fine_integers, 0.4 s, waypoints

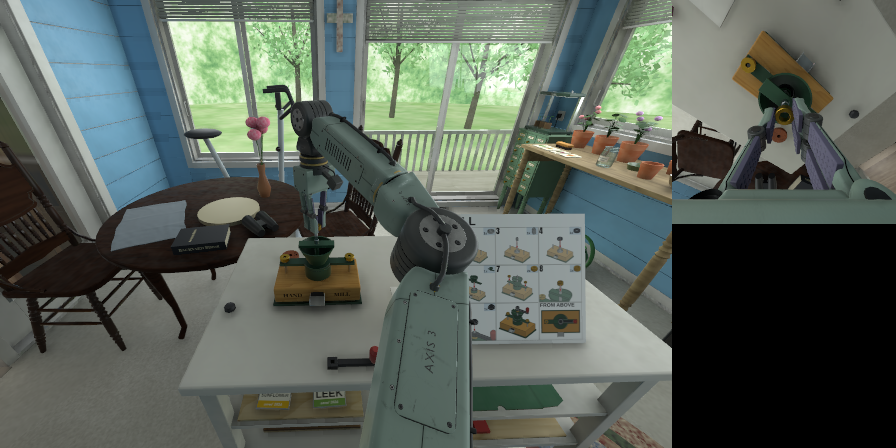R 818 127 222, 0 0 -100, -75 66 0, 21. Base. Camera 246 11 551, 86 10 -50, 12 -99 0
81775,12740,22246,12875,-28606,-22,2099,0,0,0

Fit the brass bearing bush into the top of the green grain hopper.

81791,12836,21303,12864,-28653,34,0,1,1,0
